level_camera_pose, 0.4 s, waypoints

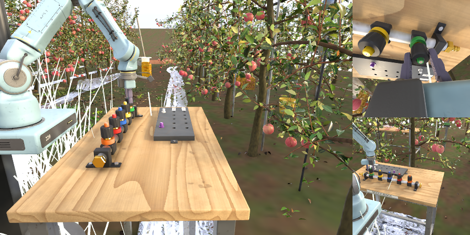R -194 211 915, 1 100 1, -44 0 90, 33. Camera 1155, 0 30 95, 100 0 0
R451553479501600501456500590033

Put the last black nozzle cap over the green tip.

R451553479501600501455500589043
